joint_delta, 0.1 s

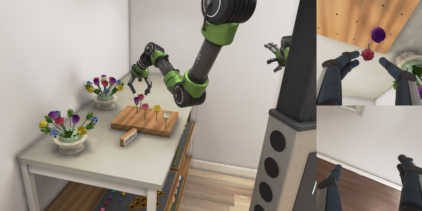R joints 17 -6 138 -13 -92 -19, 537 -381 1162, 94 -25 -22, 29 31 90, 126, tips 0 -75 146, 12 74 147, -12 74 147. L joints 7 20 93 -30 -84 -117, 639 336 990, 19 -7 -98, 33 94 0, 46, tips 0 32 146, 12 -31 147, -12 -31 147. Torso joints 708. Base. Camera -648 676 1471, 87 -30 -39, -31 -95 3

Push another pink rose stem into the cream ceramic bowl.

Ri500500500m500500500 L495497472499527520499t500500500i500500500m500500500 B500500500
